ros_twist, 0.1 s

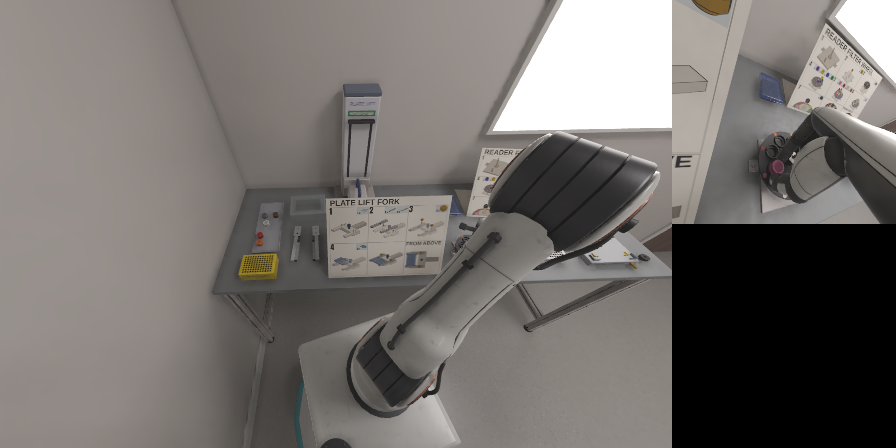R 318 -506 59, 1 0 -100, 67 -74 1, 11, tips 21 39 177, 23 80 179, 10 63 91, -14 60 81, -31 59 73. Base. Camera 14 130 767, 62 -20 -76, -31 -95 0

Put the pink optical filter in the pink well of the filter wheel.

twist: {linear: {x: 0.000, y: 0.000, z: 0.010}, angular: {x: 0.00, y: 0.00, z: 0.00}}
gripper: {position: 0.013}
thumb: {thumb_x: 0.000, thumb_y: 0.000, thumb_z: 0.000}
index: {index_x: 0.000, index_y: 0.000, index_z: 0.000}
middle: {middle_x: 0.000, middle_y: 0.000, middle_z: 0.000}
ring: {ring_x: 0.000, ring_y: 0.000, ring_z: 0.000}
little: {little_x: 0.000, little_y: 0.000, little_z: 0.000}
cmd_vel: {linear: {x: 0.000, y: 0.000}, angular: {z: 0.00}}
